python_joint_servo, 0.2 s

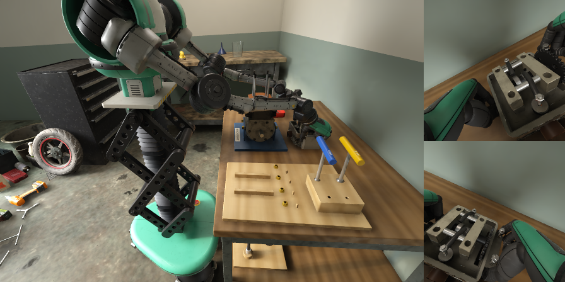R joints 49 0 -44 41 26 -40 35, 638 9 803, -1 31 -95, 100 1 -1, 48, tips 15 3 125, 15 88 128, 6 45 63, -10 42 56, -22 42 51. L joints 42 17 -39 51 36 -40 22, 633 156 778, 0 -23 -97, -100 -1 1, 0, tips 14 -43 123, 17 -50 125, 7 -45 63, -10 -43 56, -22 -42 51. Torso joints 333. Base. Camera 313 -736 1242, -11 85 -51, 99 9 -6
right.servo_j([0.848, 0.001, -0.764, 0.718, 0.461, -0.693, 0.618])
right.gripper.move(0.048)
right.move_thumb(0.015, 0.003, 0.125)
right.move_index(0.015, 0.088, 0.128)
right.move_middle(0.006, 0.045, 0.063)
right.move_ring(-0.010, 0.042, 0.056)
right.move_little(-0.022, 0.042, 0.051)
left.servo_j([0.731, 0.302, -0.684, 0.897, 0.620, -0.706, 0.387])
left.gripper.move(0.000)
left.move_thumb(0.014, -0.043, 0.123)
left.move_index(0.017, -0.050, 0.125)
left.move_middle(0.007, -0.045, 0.063)
left.move_ring(-0.010, -0.043, 0.056)
left.move_little(-0.022, -0.042, 0.051)
torso.move(0.333)
base.move(0.000, 0.000, 0.000)

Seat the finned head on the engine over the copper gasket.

right.servo_j([0.843, 0.010, -0.764, 0.755, 0.447, -0.711, 0.635])
right.gripper.move(0.033)
right.move_thumb(0.020, 0.055, 0.113)
right.move_index(0.018, 0.048, 0.122)
right.move_ring(-0.010, 0.042, 0.057)
right.move_little(-0.021, 0.041, 0.052)
left.servo_j([0.731, 0.310, -0.682, 0.925, 0.616, -0.727, 0.398])
left.move_thumb(0.025, -0.082, 0.097)
left.move_index(0.027, -0.008, 0.094)
left.move_little(-0.021, -0.042, 0.051)
